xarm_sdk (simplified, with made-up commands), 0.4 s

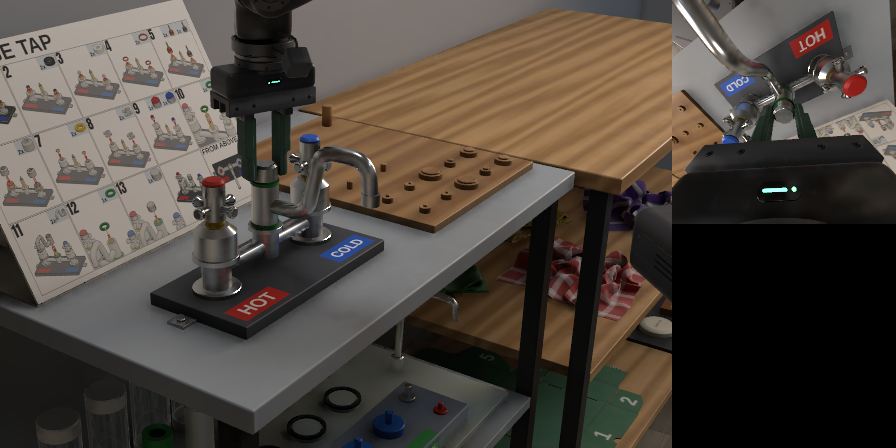R 168 608 139, 0 0 -100, -35 94 0, 29. Base. Camera -925 768 546, 89 -20 -40, -21 -98 1
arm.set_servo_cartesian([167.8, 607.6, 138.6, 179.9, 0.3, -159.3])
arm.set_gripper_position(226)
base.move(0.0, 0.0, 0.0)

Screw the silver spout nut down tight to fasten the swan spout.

arm.set_servo_cartesian([167.8, 607.4, 138.9, 180.1, 0.2, -197.3])
arm.set_gripper_position(1)
base.move(0.0, -0.1, 0.0)
